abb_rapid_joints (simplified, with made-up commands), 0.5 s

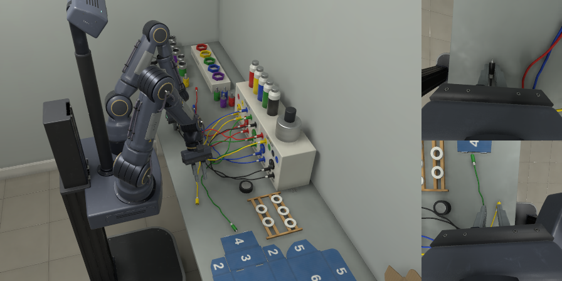R joints -48 30 -22 129 -41 50 143, 316 -175 129, 5 -43 -90, -99 -12 1, 23. L joints 1 37 -13 129 -71 29 154, 327 305 14, -3 26 -97, 99 13 0, 12. Torso joints 585. Base. Camera 19 -1293 1301, 22 73 -65, 96 -29 0
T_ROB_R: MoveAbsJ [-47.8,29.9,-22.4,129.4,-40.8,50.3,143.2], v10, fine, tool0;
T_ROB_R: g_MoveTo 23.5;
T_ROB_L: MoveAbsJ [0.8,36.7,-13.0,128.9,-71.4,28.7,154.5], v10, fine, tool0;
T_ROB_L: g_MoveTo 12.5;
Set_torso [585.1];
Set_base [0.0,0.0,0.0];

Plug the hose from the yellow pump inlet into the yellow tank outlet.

T_ROB_R: MoveAbsJ [-45.6,45.6,-26.0,128.7,-34.5,40.9,158.3], v150, fine, tool0;
T_ROB_L: MoveAbsJ [0.8,37.0,-13.3,128.9,-71.8,28.4,154.9], v10, fine, tool0;
T_ROB_L: g_MoveTo 0.0;
Set_base [-0.1,0.0,0.0];
